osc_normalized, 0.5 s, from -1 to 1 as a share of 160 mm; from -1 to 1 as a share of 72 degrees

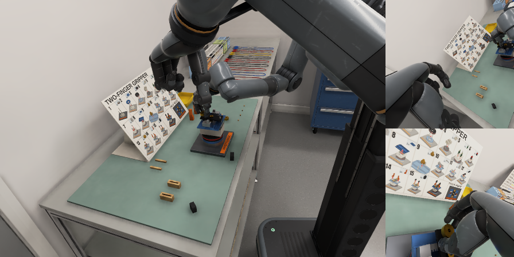R 488 -148 161, 2 -3 -100, 56 -83 4, 29, tips 16 24 124, 26 69 125, 6 69 124, -13 41 61. L 483 317 463, 0 -1 -100, -70 71 0, 32, tips 17 -13 109, 27 -79 110, 6 -44 75, -13 -40 67. Base. Camera 425 713 660, 11 -83 -55, -99 -7 -9

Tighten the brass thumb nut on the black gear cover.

[-0.001, -0.002, 0.015, -0.004, 0.001, 0.593, 0.41, 0.000, 0.000, 0.000, 0.000, 0.000, 0.000, 0.000, 0.000, 0.000, 0.001, -0.004, 0.024, 0.000, 0.000, 0.000, 0.000, 0.000, 0.000, 0.34, 0.000, 0.000, 0.000, 0.000, 0.000, 0.000, 0.000, 0.000, 0.000, 0.000, 0.000, 0.000, 0.000, 0.000, 0.000]
